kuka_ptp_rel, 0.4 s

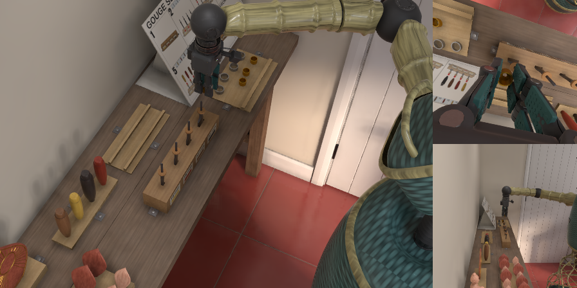R joints 87 41 97 102 89 96 -142, 754 -140 196, 0 0 -100, -38 93 0, 19. Torso joints 627. Base. Camera -61 630 1497, 41 -41 -81, -68 -74 3

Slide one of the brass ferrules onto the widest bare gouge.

PTP_REL {A1 -2.06, A2 -1.60, A3 0.45, A4 0.52, A5 -1.75, A6 -0.43, A7 1.92}
GRIP(0.5)
SET_torso({t1 9.4})
